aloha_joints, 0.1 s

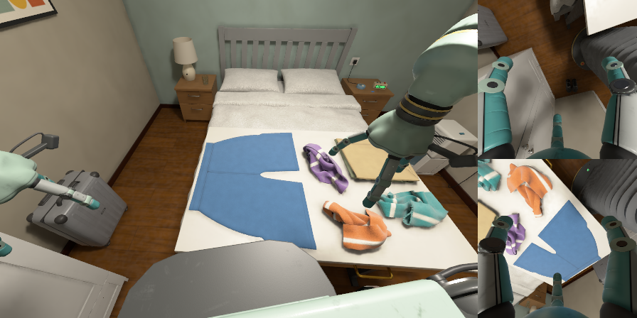R joints -10 124 17 134 -85 84 114, 307 -333 1185, 0 0 -100, 0 100 0, 142, tips 0 -82 147, 71 41 147, -71 41 147. L joints 111 76 -91 132 -117 126 -77, 322 351 1162, 0 0 -100, 0 -100 0, 142, tips 0 82 147, 71 -41 147, -71 -41 147. Torso joints 470. Base. Head -8 48. Camera 102 -11 1504, 66 -9 -74, -14 -99 0
[1.939, 1.330, -1.583, 2.303, -2.051, 2.206, -1.347, 1.00, 0.000, 0.082, 0.147, 0.071, -0.041, 0.147, -0.071, -0.041, 0.147, -0.168, 2.172, 0.303, 2.347, -1.486, 1.459, 1.983, 1.00, 0.000, -0.082, 0.147, 0.071, 0.041, 0.147, -0.071, 0.041, 0.147, 0.470, 0.000, 0.000, 0.000, -0.141, 0.836]

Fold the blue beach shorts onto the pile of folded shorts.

[1.940, 1.330, -1.581, 2.305, -2.050, 2.207, -1.345, 1.00, 0.000, 0.082, 0.147, 0.071, -0.041, 0.147, -0.071, -0.041, 0.147, -0.146, 2.151, 0.288, 2.336, -1.494, 1.462, 1.963, 1.00, 0.000, -0.082, 0.147, 0.071, 0.041, 0.147, -0.071, 0.041, 0.147, 0.470, 0.000, 0.000, 0.000, -0.142, 0.836]
